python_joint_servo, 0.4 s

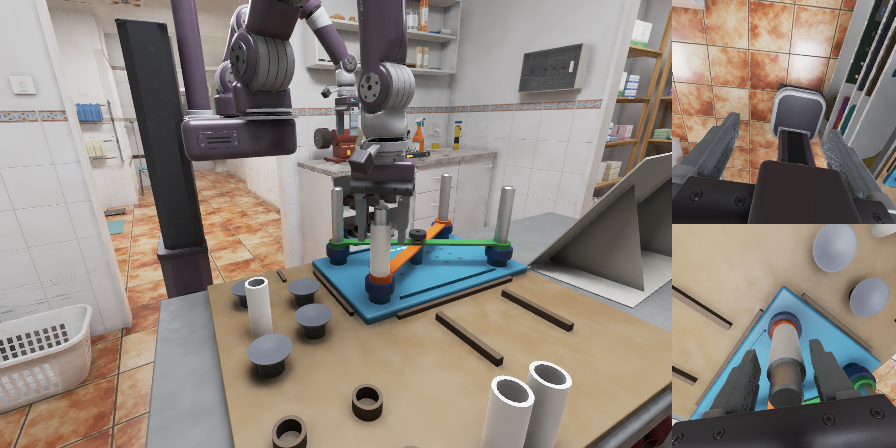R joints 70 35 19 120 3 6 -120, 166 -473 1005, 0 1 -100, -73 68 0, 54. L joints -1 21 17 104 0 38 1, 439 179 1137, 0 0 -100, 0 -100 0, 94. Torso joints 877. Base. Camera -108 -884 1192, 40 86 -32, 90 -43 -2
right.servo_j([1.219, 0.609, 0.339, 2.087, 0.047, 0.109, -2.090])
right.gripper.move(0.054)
left.servo_j([-0.022, 0.372, 0.294, 1.809, 0.000, 0.668, 0.021])
left.gripper.move(0.094)
torso.move(0.877)
base.move(0.000, 0.000, 0.000)

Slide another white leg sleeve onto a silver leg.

right.servo_j([1.224, 0.512, 0.306, 2.139, 0.017, 0.183, -2.055])
left.servo_j([-0.020, 0.371, 0.294, 1.809, 0.001, 0.667, 0.019])
